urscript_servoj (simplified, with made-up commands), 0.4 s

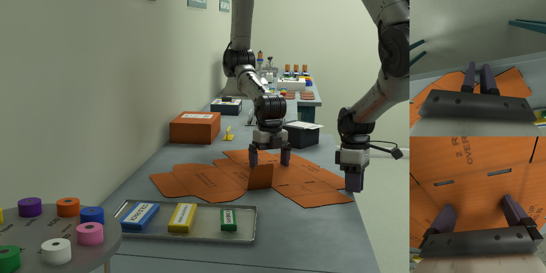R joints -3 19 -85 96 -1 -77 -5, 49 -19 15, 0 0 -100, -100 0 0, 94. L joints -6 48 -99 105 -14 -62 53, -63 250 16, 0 7 -100, 76 64 4, 14. Torso joints 599. Base. Camera 696 1258 432, -32 -92 -23, -95 32 0
right: servoj([-0.0506, 0.3304, -1.4794, 1.6712, -0.0213, -1.3364, -0.0830])
right: rq_move(1)
left: servoj([-0.1042, 0.8361, -1.7240, 1.8241, -0.2375, -1.0846, 0.9321])
left: rq_move(216)
set_torso([0.599])
set_base([0.000, 0.000, 0.0000])

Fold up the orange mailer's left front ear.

right: servoj([-0.0498, 0.3250, -1.4801, 1.6360, -0.0236, -1.3076, -0.0825])
right: rq_move(0)
left: servoj([-0.1069, 0.8090, -1.7191, 1.8136, -0.2316, -1.1005, 0.9252])
set_torso([0.598])
